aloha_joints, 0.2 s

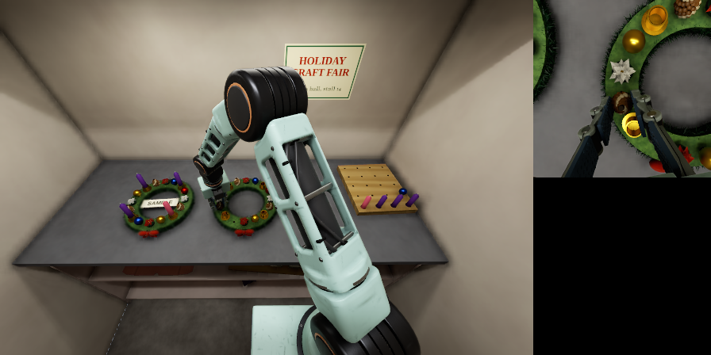R joints -28 44 11 99 -19 28 24, 485 327 71, 16 9 -98, 45 -89 0, 29. Torso joints 389. Base. Camera 0 134 727, 70 0 -72, -1 -100 0
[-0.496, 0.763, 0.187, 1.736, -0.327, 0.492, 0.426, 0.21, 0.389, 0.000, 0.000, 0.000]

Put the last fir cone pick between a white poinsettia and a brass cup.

[-0.496, 0.771, 0.185, 1.732, -0.328, 0.489, 0.426, 0.15, 0.389, 0.000, 0.000, 0.000]
